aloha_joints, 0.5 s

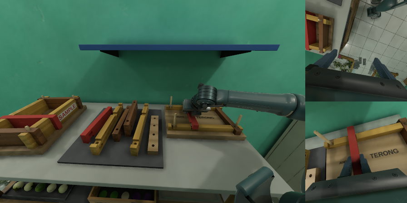R joints 126 79 -125 123 -125 73 76, 479 -404 924, 60 -29 -75, -44 -90 0, 23. L joints 156 56 -129 76 -61 116 -95, 401 422 1156, 0 -1 -100, -94 34 0, 110. Torso joints 283. Base. Camera 113 -36 1240, 81 -34 -47, -39 -92 0
[2.719, 0.970, -2.255, 1.335, -1.070, 2.018, -1.649, 1.00, 2.197, 1.371, -2.180, 2.150, -2.173, 1.281, 1.327, 0.21, 0.283, 0.000, 0.000, 0.000]

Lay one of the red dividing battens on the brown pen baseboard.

[2.719, 0.970, -2.255, 1.335, -1.070, 2.018, -1.649, 1.00, 2.067, 1.384, -2.130, 2.154, -2.248, 1.240, 1.356, 0.00, 0.284, 0.000, 0.000, 0.000]
